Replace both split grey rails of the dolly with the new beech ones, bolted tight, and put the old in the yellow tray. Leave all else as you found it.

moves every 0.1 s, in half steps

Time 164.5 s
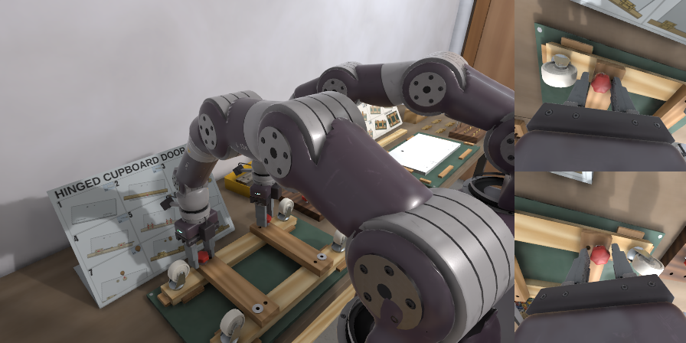C528 R503645445500600499539500592041e544541414 L463645408500600500565500576041e492541364

hold
R503498497501492502500 L502496499500492500500
R502498496501452502500 L502496499500452500500
R500498497502408499500 L502498499500408500500
R502498499502388499500 L502498499498388501500
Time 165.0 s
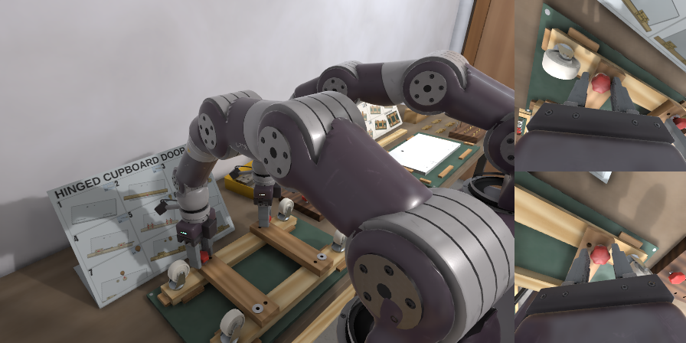C528 R503645445500600500504500600041e544541413 L464645408500600500535500594041e492541364

R502498499500386500500 L502498499498386501500
R502498499500384500500 L502498499501384502500
R503498497500382500500 L502498499501382502500
R503498497500384500500 L502496499500384500500
R502498499500386500500 L502496499500386500500
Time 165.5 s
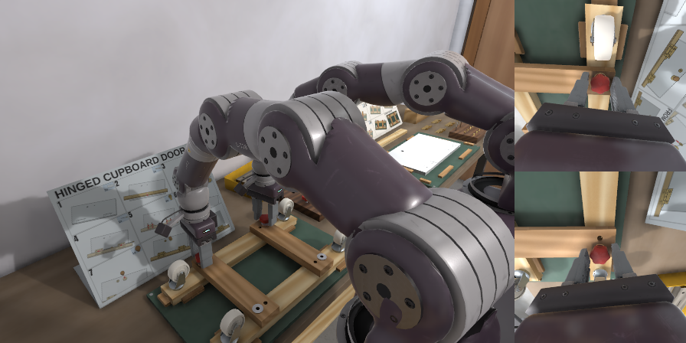C528 R504645445500600500414500550041e544541413 L464645408500600500433500574041e492541364

R502498499500384500500 L502498499500384500500
R502496499500386500500 L503498497500386500500
R502496499501386502500 L502496496500386500500
R502498499503382500500 L502496499500384500500
R503498497502386499500 L502498499500386500500
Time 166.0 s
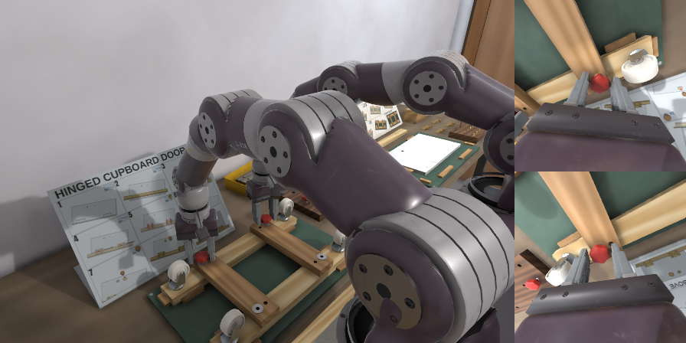C528 R504645445500600500416500446041e544540413 L464644408500600500403500475041e492541364

R502498499502386499500 L502498499500384500500
R502498499500384500500 L502498499500384500500
R503498497500384500500 L502498499500384500500
R502496499502384499500 L502496499500384500500
R502496499502382499500 L502496499500382500500
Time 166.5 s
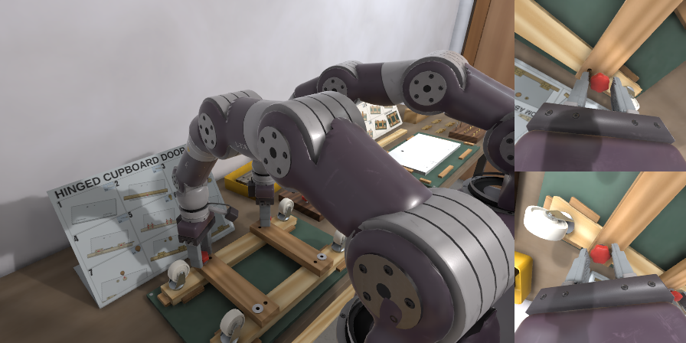C528 R504645445500600500508500400041e544541413 L464644408500600500477500403041e492541364

R500498497500384500500 L500498497501384502500
R502498499500384500500 L500498497501384502500
R502498499501384502500 L502496499500384500500
R502498499501384502500 L502496499500384500500
R503498497503384500500 L502498499500384500500
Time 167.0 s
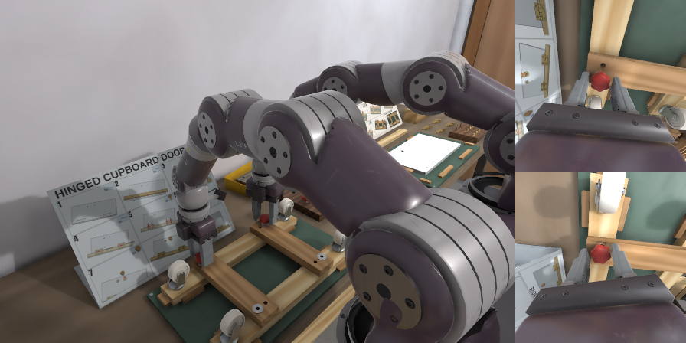C528 R503645445500600500592500461041e544540413 L463644408500600500576500435041e492541364

R502496499502392499500 L502498499501392502500
R502496499500434500500 L502498499501434502500
R502498499500474500460 L502498499500474500460
hold
hold
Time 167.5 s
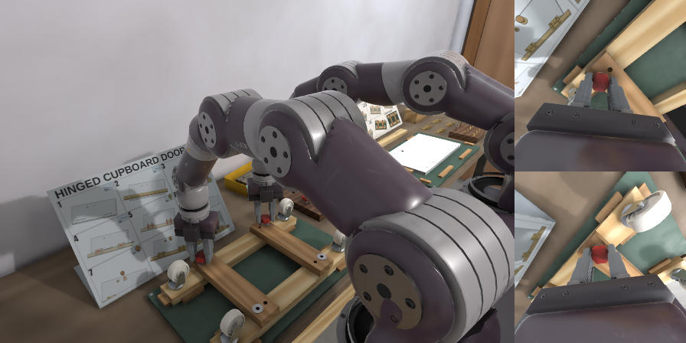C528 R504645445500600500599500513029e544540413 L463644408500600500598500482029e492541364

hold
R500498497500510500500 L502498499500510500500
R500498497500550500500 L502498499500550500500
R500498497500592500500 L502498499500592500500
R500498497498612501500 L502498499500610500500
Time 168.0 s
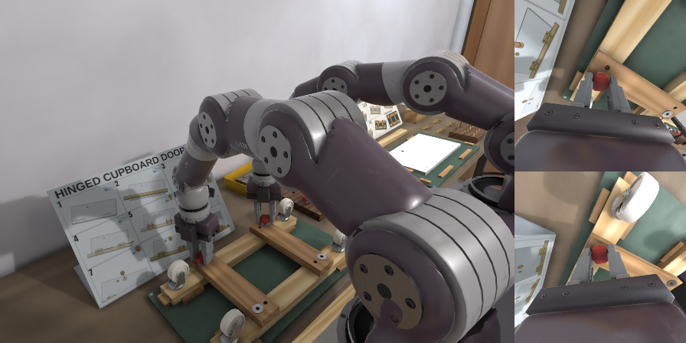C528 R504645445501600500597499477029e544540413 L463644408500600500585500448029e492541364

R500498497498616501500 L502498499500614500500
R500498497498618501500 L502498499500616500500
R500498497498616501500 L502498499500616500500
R499498498498616501500 L502498499500618500500
R499498498498616501500 L503498497500616500500
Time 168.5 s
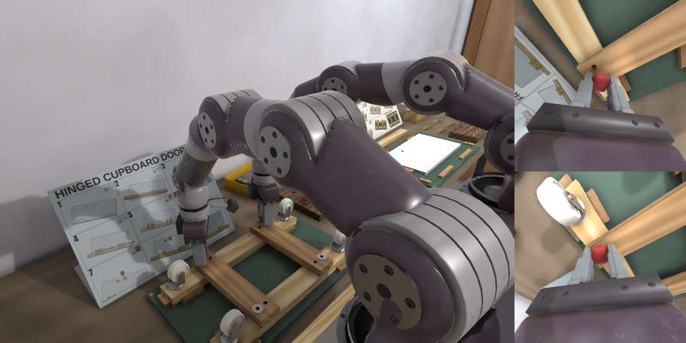C528 R504645445501600500525500403029e544540413 L463644408500600500494500400029e492541364

R499498498500618503500 L502498496500616500500
R499498498500616503500 L502498496499614498500
R500498500500614503500 L502498496499614498500
R500498500500616503500 L502498496500618500500
R500498500500616503500 L502498496500618500500
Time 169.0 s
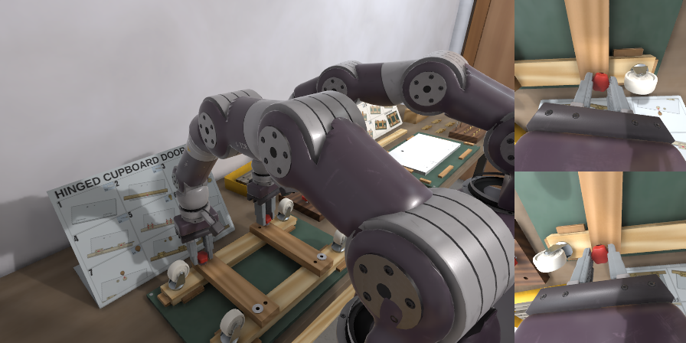C528 R504645445501600500426500433029e544540413 L463644408500600500409500460029e492541364

R500498500500616503500 L500498497499616498500
R500498500500616503500 L500498497499614498500
R501498502500618503500 L500498497500616500500
R501498502501618502500 L499498496500616500500
R501498502501614502500 L499498496500614500500
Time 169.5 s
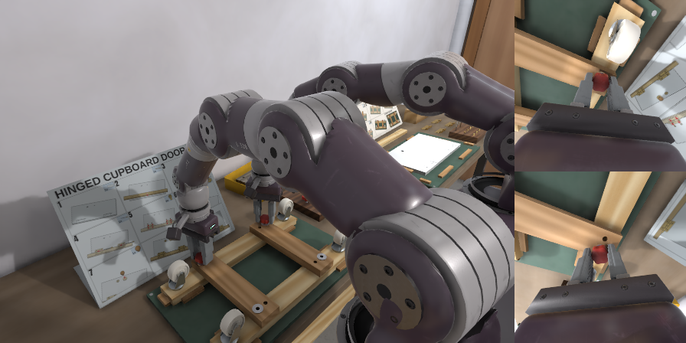C528 R503645445501600499407501536029e544541413 L464644408500600500422500563029e492541364

R501498502501614502500 L499498496500614500500
R503498500501616502500 L499498496500618500500
R503498500501616502500 L497498497500616500500
R503498500501616502500 L499498498500614500500
R503498500501618502500 L499498498500616500500
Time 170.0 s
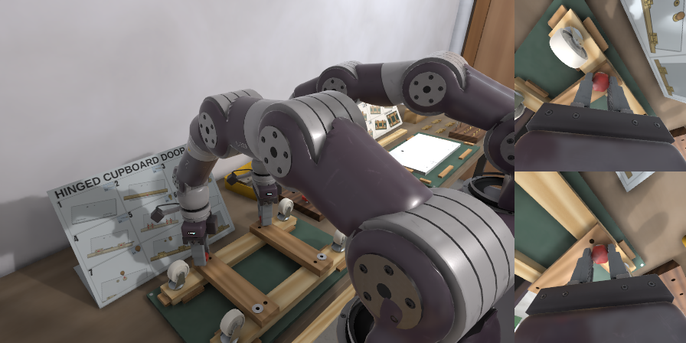C528 R503645445500600500488500599029e544541413 L464644408500600500519500598029e492541364

R503498500501608502500 L499498498500610500500
R503498500501568502500 L500498497500568500500
L500498497500522500500
hold
hold
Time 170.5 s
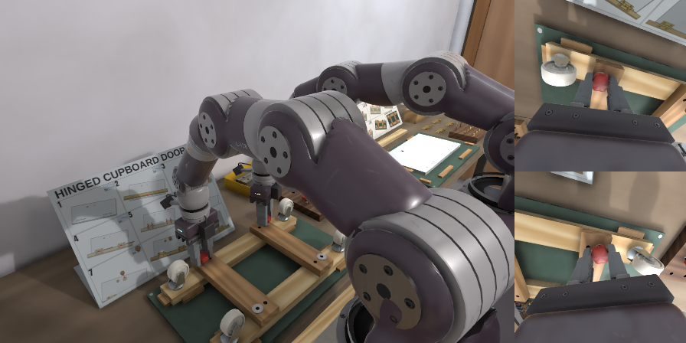C528 R503645445500600500539500592029e544541413 L464644408500600500566500575029e492541364

R502498499501500502512 L500498497500500500512
hold
hold
hold
R503498497500492500500 L502498499500492500500
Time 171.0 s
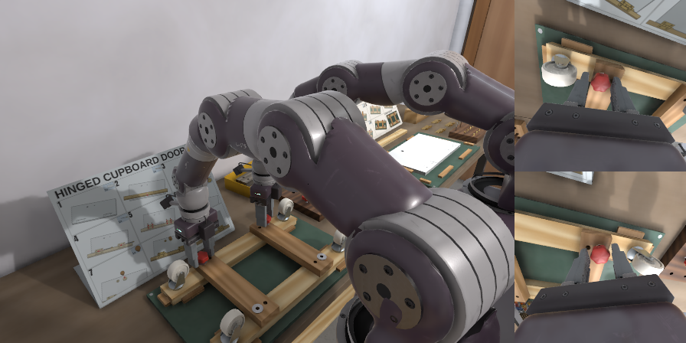C528 R503645445500600500539500592041e544540413 L463644408500600500566500575041e492541364

R503498497500452500500 L502498499498452501500
R502498499502408499500 L502498499498408501500
R502498499502386499500 L502498499501388502500
R502498499500382500500 L500498497501382502500
R502498499500384500500 L500496497500384500500
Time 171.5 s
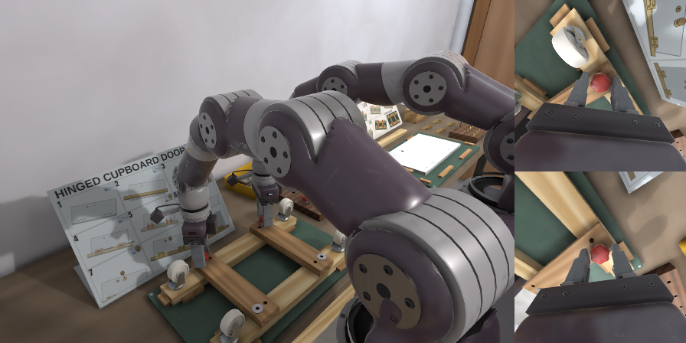C528 R503645445500600500462500592041e544540413 L463644408500600500492500600041e492541364

R502498499500386500500 L502498499500384500500
R502498499500384500500 L502498499500384500500
R502498499500384500500 L502498499500384500500
R502498499500386500500 L502498499500386500500
R502498499500384500500 L502498499500384500500
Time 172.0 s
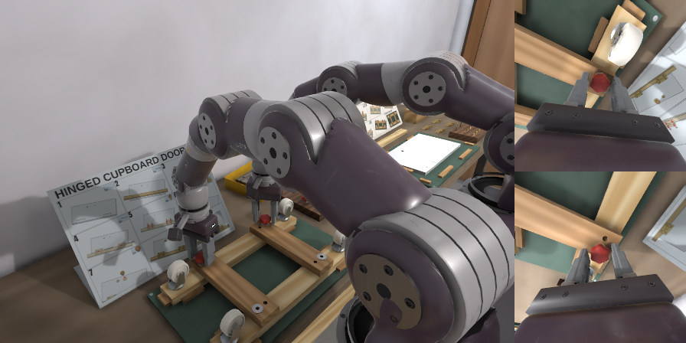C528 R503645445500600499400500509041e544541414 L463644408500600500408500540041e492541364

R502498499501384502500 L502498499500384500500
R502498499503384500500 L502498499500384500500
R502498499502384499500 L502498499500384500500
R500498497502384499500 L502498499500384500500
R502498499500386500500 L502498499500386500500
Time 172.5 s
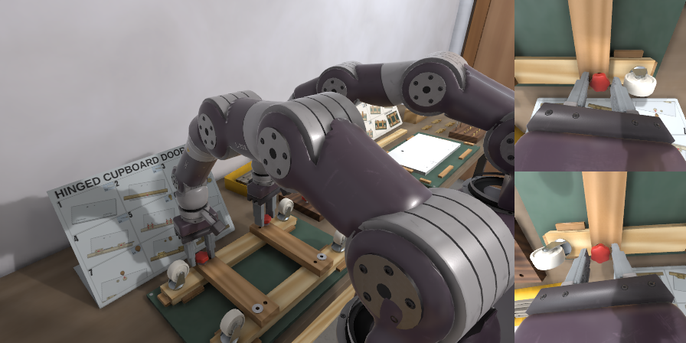C528 R503645445500600500446500416041e544541413 L463644408500600500422500437041e492541364

R502498499500384500500 L502498499500384500500
R502498499502384499500 L502498499500384500500
R502498499502384499500 L502498499500384500500
R502498499500386500500 L500498497500386500500
R502498499501386502500 L500498497501384502500
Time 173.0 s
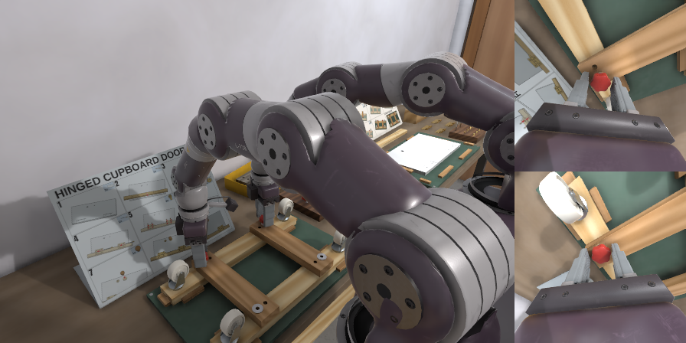C528 R503645445501600500549499413041e544541414 L463644408501600500520500402041e492541364

R502498499501384502500 L502498499501384502500
R503496497502384499500 L503496497500386500500
R502496499502382499500 L502496499500384500500
R500498497500394500500 L502498499500392500500
R502500499500434500500 L502498499500432500500
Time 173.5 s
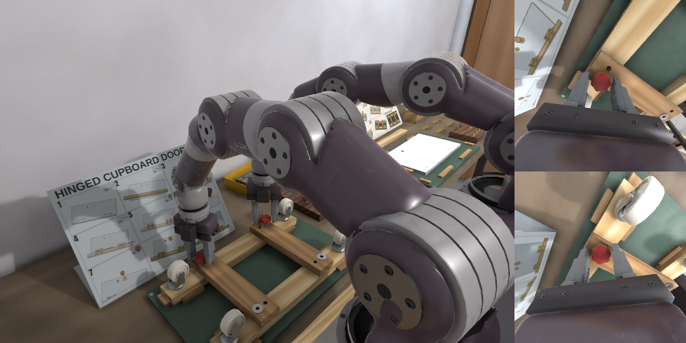C528 R503645445501600500600499502041e544541413 L463644408500600500596500471041e492541364

R502498499501478502460 L502498499500478500460
R502498499501496502500
hold
hold
R500498497500508500500 L499498498501508502500
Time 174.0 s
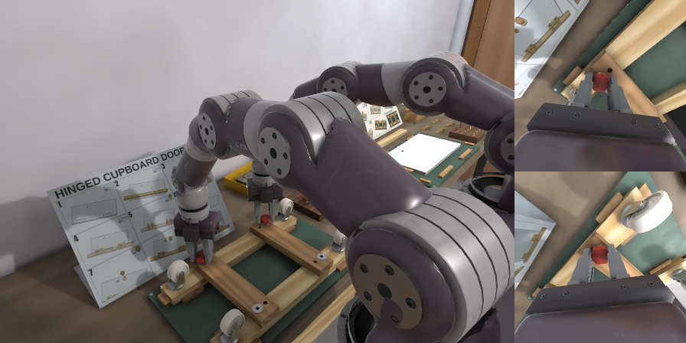C528 R503645446500600500599500513029e544541413 L463644408501600500598499481029e492541364

R500498497500550500500 L499498498501548502500
R500498497500592500500 L499498498501592502500
R500498497498612501500 L499498498501612502500
R500498497498614501500 L499498498500616500500
R500498497498616501500 L499498498500616500500
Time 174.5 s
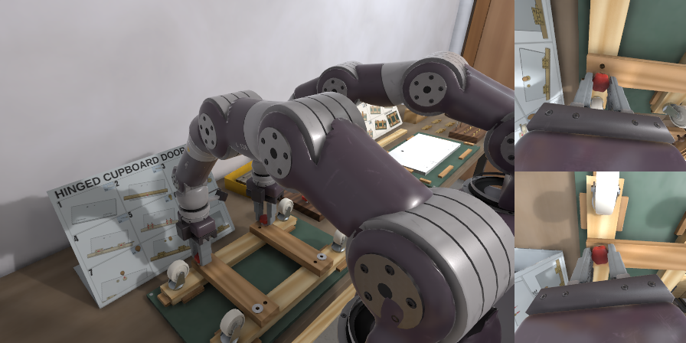C528 R504645446501600500579500438029e544541413 L463644408500600500555500417029e492541364

R499498498498616501500 L499498498501616502500
R499498498498614501500 L499498498502614499500
R499498498500616503500 L499498498502616499500
R497498500500616503500 L500498497500616500500
R497498500500616503500 L499498498500616500500
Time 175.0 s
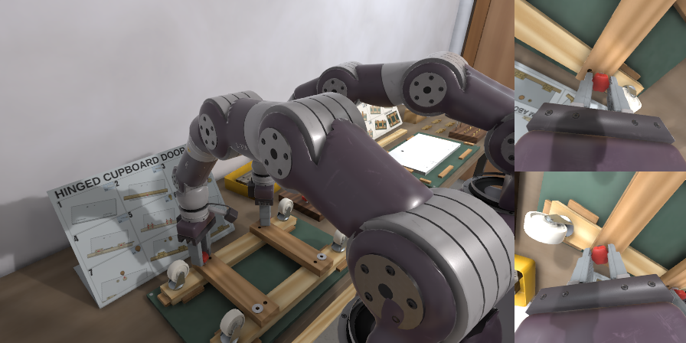C528 R504646445501600500481500402029e544541413 L463644408500600500452500412029e492542364

R497498500500616503500 L500498497500616500500
R498498501500616503500 L500498497500616500500
R498498501500614503500 L500498497500614500500
R498498501500614503500 L500498497500614500500
R500498503500616503500 L500498497499616498500
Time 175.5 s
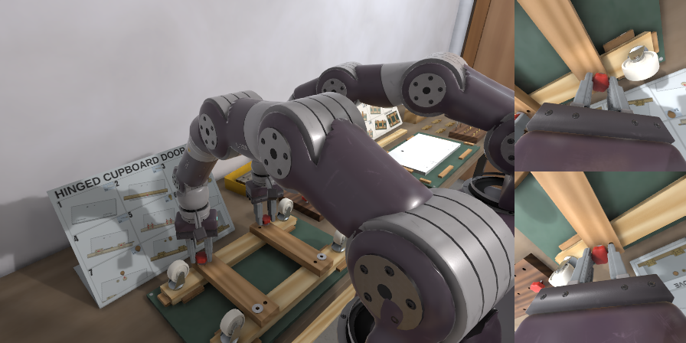C528 R504646445501600499404501471029e544541413 L463644408500600500400500502029e492541364

R500498503500616503500 L499498498499616498500
R500498503501614502500 L500498497500614500500
R500498503503616503500 L500498497500614500500
R501498502503616503500 L500498497500614500500
R503498503501614502500 L499498498499616498500
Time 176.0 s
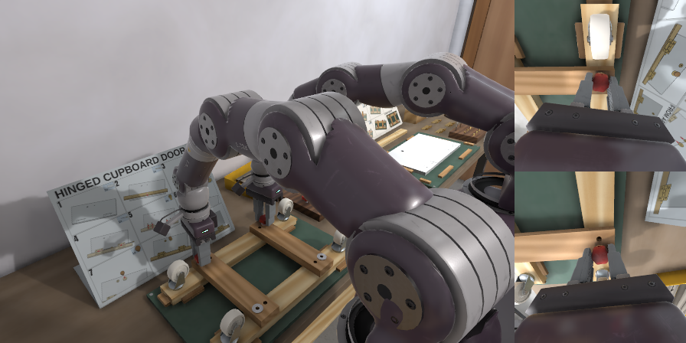C528 R503646445501600499431501572029e544541413 L463645408500600500456500590029e492541364

R503498503501614502500 L499498498499616498500
R504498502501616502500 L499498498500614500500
R503498500501616502500 L499498498500616500500
R503498500501608502500 L499498498498608501500
R503498500501568502500 L499498498498566501500
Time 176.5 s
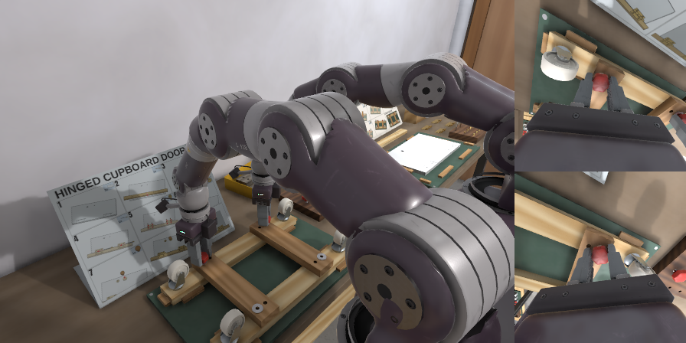C528 R503646445500600500529500596029e544541414 L463645408500600500557500582029e492541364

L499498498498524501500
hold
hold
R504498499501500502512 L499498498498500501512
hold
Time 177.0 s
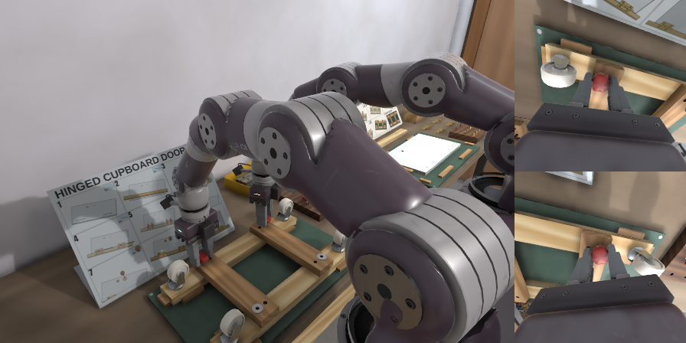C528 R503646445500600500539500592031e544541414 L463644408500600501566500575041e492541364

hold
R502496499
R502498499500492500500 L503498497500492500500
R502498499502450499500 L503498497500450500500
R502498499502408499500 L500498497500408500500
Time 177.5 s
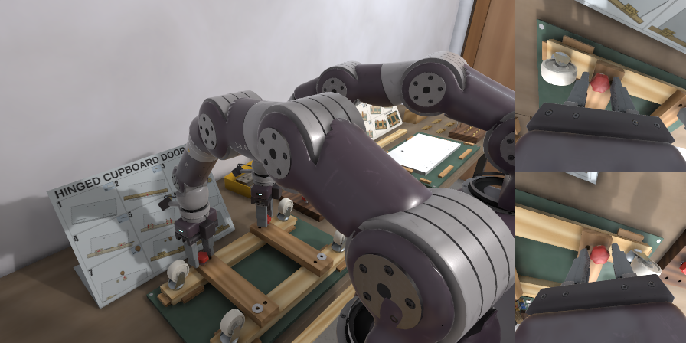C528 R503646446500600500524500597041e544541414 L463645408500600500553500585041e492541364

R500498497500390500500 L500498497500390500500
R500498497500384500500 L502498499500384500500
R502498499500384500500 L503498497500384500500
R502496499500382500500 L503498497498382501500
R502496499500384500500 L502498499498384501500
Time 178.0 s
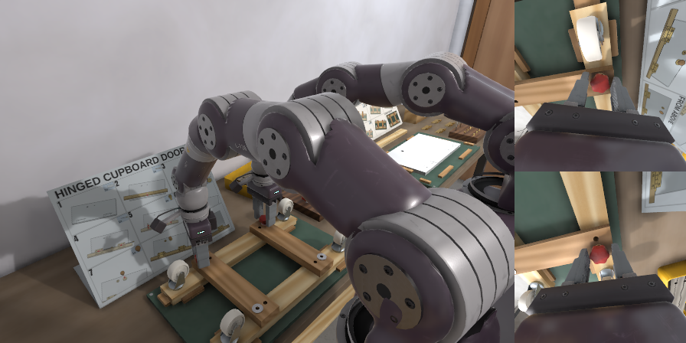C528 R503646445500600500427500568041e544541414 L463645408500600500451500587041e492541364

R502498499500384500500 L502498499500384500500
R502498499500386500500 L503498497500386500500
R502498499501384502500 L502498499500384500500
R502498499501382502500 L502498499500382500500
R503498497502384499500 L500498497500384500500
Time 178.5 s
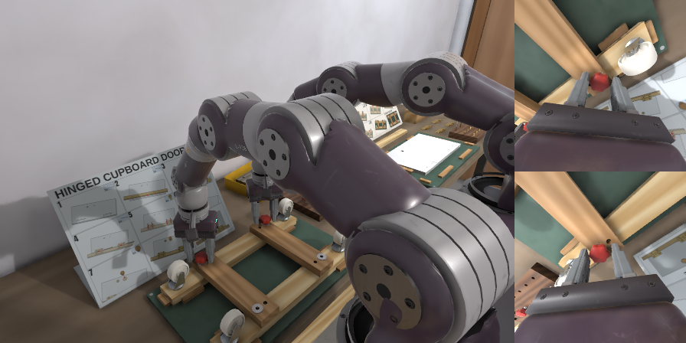C528 R503646445499600499406499467041e544541414 L463645408501600500400501497041e492542364

R502498499502384499500 L503498497500384500500
R502498499502384499500 L502498499500384500500
R502498499500384500500 L502498499500384500500
R502496499500384500500 L502498499500384500500
R502496499502386499500 L502498499500386500500
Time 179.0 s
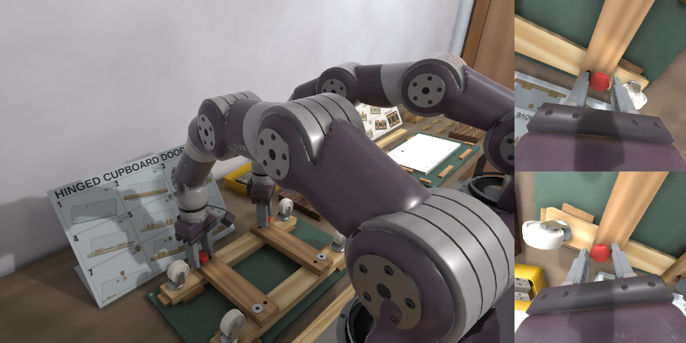C528 R503645446500600499486499401041e544541414 L463645408501600500456500410041e492542364

R502498499503384500500 L502498499500384500500
R502498499501384502500 L502498499500384500500
R503498497500386500500 L503498497498384501500
R502498499502386499500 L503498497498386501500
R502498499502384499500 L502498499501384502500
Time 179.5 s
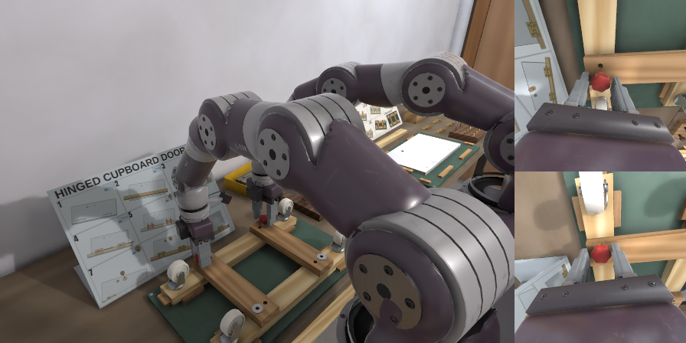C528 R503645446500600500581500442041e544541414 L463645408500600500559499420041e492542364

R502498499500382500500 L500498497501384502500
R500498497501392502500 L500498497500392500500
R502498499501432502500 L502496499500432500500
R502496499500476500460 L502496499501474502460
R502496499500498500500 L502498499
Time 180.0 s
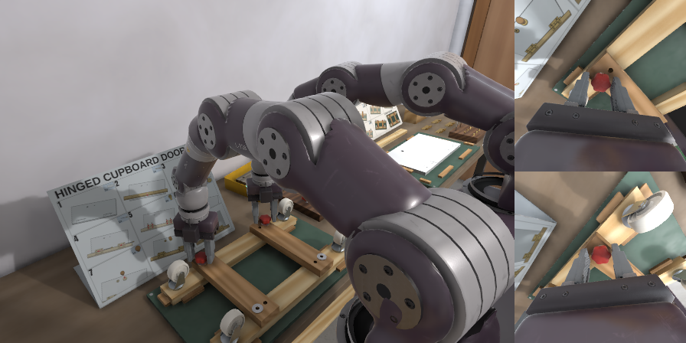C528 R503645446500600500599500513040e544541414 L463645408500600500598500482030e492541364

hold
L500498500500502500500
R499498498501508502500 L500498500500510500500
R500498497501548502500 L500498500500550500500
R499498498500592500500 L500498500500592500500
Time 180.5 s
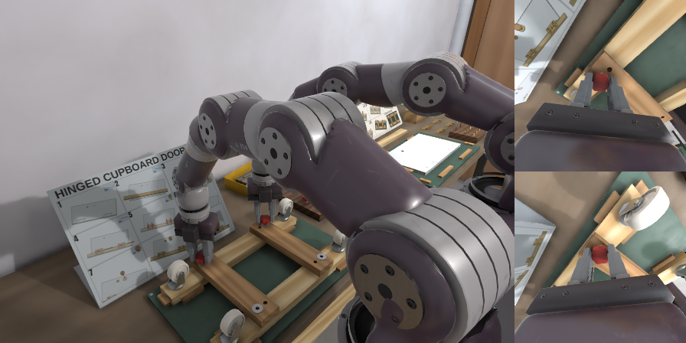C528 R503645446500600500600500498029e544541414 L463645408500600500594500467029e492541364

R499498498500614500500 L500498500500612500500
R497498497500618500500 L500498500500616500500
R497498497501618502500 L500498500500618500500
R496498498500618503500 L502498499500616500500
R496498498500618503500 L502498499500616500500
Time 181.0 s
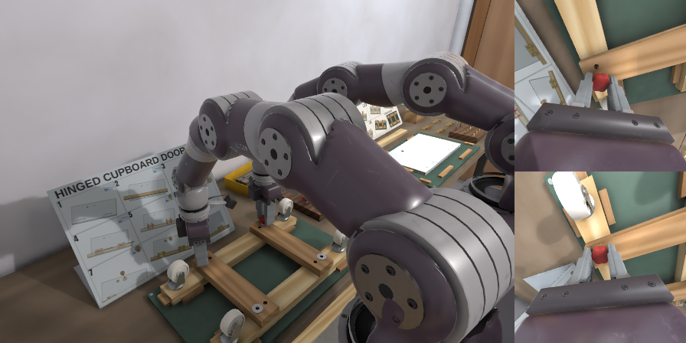C528 R504645445501600500546500411029e544541414 L463645408500600500515500401029e492542364

R494498500500618503500 L500498497500616500500
R494498500500616503500 L500498497500616500500
R496498501500618503500 L500498497500616500500
R494498502500618503500 L500498497500616500500
R494498502500616503500 L500498497500614500500
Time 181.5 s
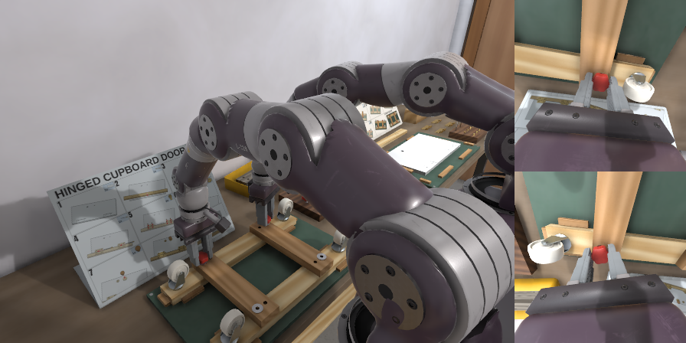C528 R504645445501600500442500418029e544541413 L463645408500600500419500441029e492542364

R495500504500618503500 L500498497500616500500
R495500504500618503500 L500498497500616500500
R497500505501618502500 L500498497500616500500
R497500505503618503500 L500498497500614500500
R498500504503618503500 L500498497500614500500
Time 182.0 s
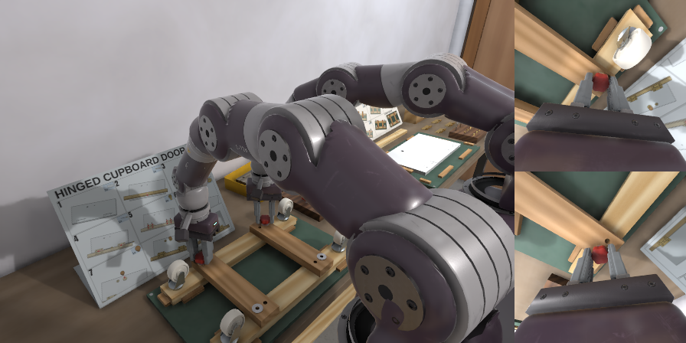C528 R503645445501600499401501514029e544541414 L463645408500600500410500544029e492542364

R500500506503616503500 L499498496500616500500
R500500506501618502500 L499498496500616500500
R501500504501616502500 L497498497500614500500
R501500504501618502500 L497498497500616500500
R503500503501618502500 L499498498500616500500
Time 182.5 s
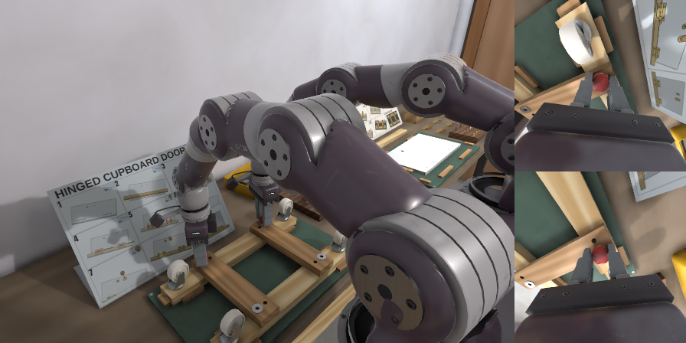C528 R503645445501600499466501594029e544542414 L463645408500600500497500600029e492542364

R503500503501618502500 L499498498500618500500
R503500503501608502500 L499498498500608500500
R503500500501568502500 L499498498500566500500
R503498500501526502500
L499498498500504500500
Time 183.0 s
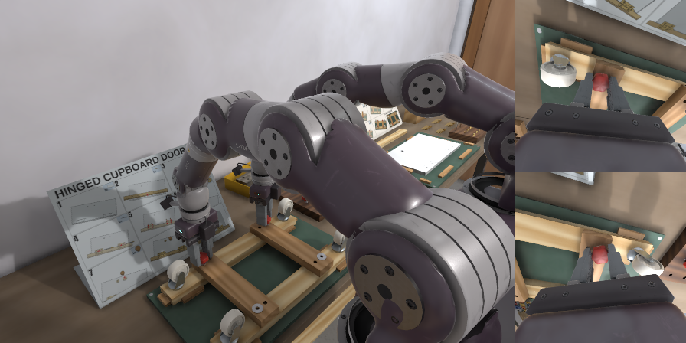C528 R503645445500600500538500592029e544541414 L463645408500600500565500576029e492541364

hold
hold
R503498500501502502512 L499498498500498500512
hold
hold
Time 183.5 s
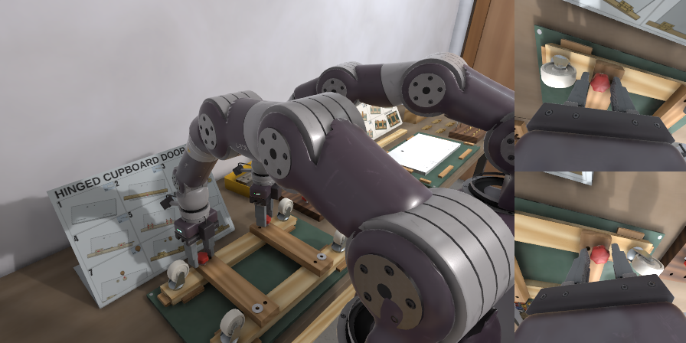C528 R503646446500600500539500592041e544541414 L463645408500600500566500575041e492541364

hold
R500498497500492500500 L503498497500492500500
R502498499500450500500 L503498497500452500500
R502498499502408499500 L502498499498408501500
R502498499502388499500 L500498497498388501500
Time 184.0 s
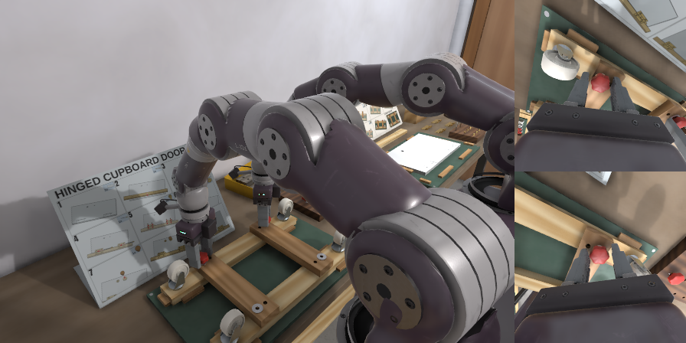C528 R503646446500600500505500600041e544541414 L463645408500600500535500594041e492542364

R502498499500384500500 L502498499500384500500
R502498499500384500500 L502498499500384500500
R503498497500384500500 L502498499500384500500
R502498496500384500500 L502498496500384500500
R502498499500384500500 L502498496498384501500
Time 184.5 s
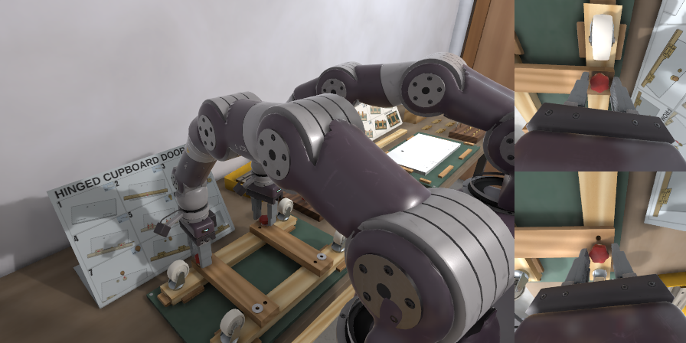C528 R503646446500600500414500550041e544541414 L463645408500600500433500575041e492542364

R502498499500384500500 L502498499498384501500
R502498499500386500500 L503498500500386500500
R502498499501384502500 L502498499500384500500
R502498499501384502500 L500498497500384500500
R503498497502386499500 L503498497501384502500
